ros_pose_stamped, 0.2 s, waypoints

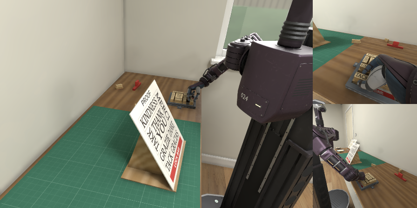R 51 -464 838, 32 49 -81, 86 -50 3, 10, tips 12 23 104, 13 55 105, 6 37 56, -8 35 50, -18 34 45. Base. Camera 610 432 1363, -31 -82 -48, -94 32 7
pose: {position: {x: 0.0514, y: -0.4644, z: 0.8377}, orientation: {x: -0.823, y: -0.480, z: -0.272, w: 0.138}}
gripper: {position: 0.0100}
thumb: {thumb_x: 0.0124, thumb_y: 0.0231, thumb_z: 0.1043}
index: {index_x: 0.0129, index_y: 0.0547, index_z: 0.1055}
middle: {middle_x: 0.0055, middle_y: 0.0367, middle_z: 0.0561}
ring: {ring_x: -0.0080, ring_y: 0.0352, ring_z: 0.0499}
little: {little_x: -0.0181, little_y: 0.0343, little_z: 0.0449}
base: {forward: 0.0000, left: 0.0000, turn_left: 0.000}

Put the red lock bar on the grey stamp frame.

pose: {position: {x: 0.0470, y: -0.4616, z: 0.8521}, orientation: {x: -0.823, y: -0.479, z: -0.273, w: 0.138}}
gripper: {position: 0.0102}
thumb: {thumb_x: 0.0125, thumb_y: 0.0228, thumb_z: 0.1044}
index: {index_x: 0.0129, index_y: 0.0557, index_z: 0.1055}
middle: {middle_x: 0.0055, middle_y: 0.0372, middle_z: 0.0586}
ring: {ring_x: -0.0080, ring_y: 0.0342, ring_z: 0.0524}
little: {little_x: -0.0181, little_y: 0.0342, little_z: 0.0464}
